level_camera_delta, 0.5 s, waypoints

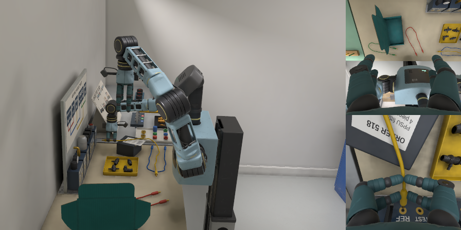R -293 964 2043, 1 100 -1, 9 -1 -100, 0, tips 19 -7 109, 19 8 109, -19 12 108, -19 -11 107. L -152 488 1398, 0 100 0, -3 0 100, 112, tips 19 66 131, 19 -66 131, -19 -66 131, -19 66 131. Base. Camera 1032, 2 35 94, 100 -6 0

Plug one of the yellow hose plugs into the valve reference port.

R482524500501502500500t500517482i500476472m500477474r500522476 L500500500500500500500 B500500500
